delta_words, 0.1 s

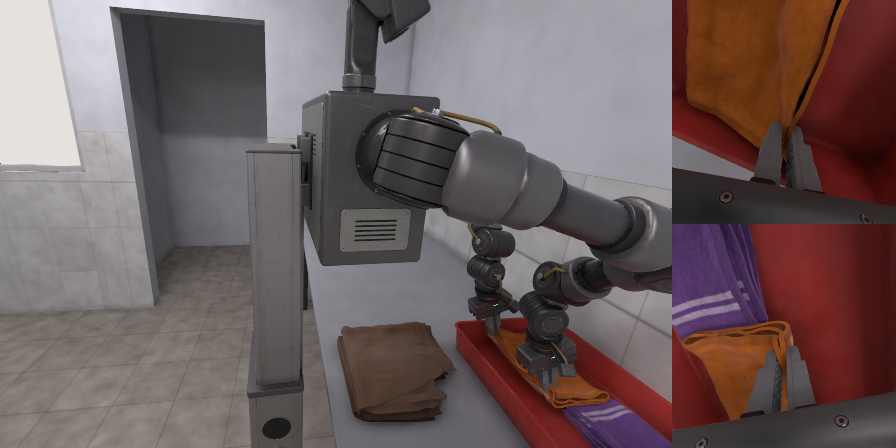R 522 567 602, 32 95 5, -94 32 -14, 7. L 492 566 806, 32 95 5, -94 32 -14, 7. Base. Camera 638, 1 30 95, 100 -4 0

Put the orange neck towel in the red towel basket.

R left 6 down 12 near 1 tipright 1 close 3 L left 6 down 12 near 1 tipaway 0 close 3
